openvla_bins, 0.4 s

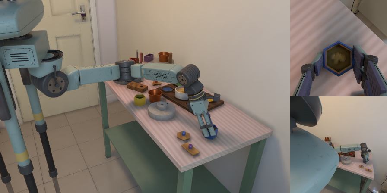R 266 129 1038, 41 86 31, -30 45 -84, 51. Base. Camera 650, 0 -88 -48

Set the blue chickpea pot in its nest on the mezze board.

124 87 116 128 125 126 88 128 128 128
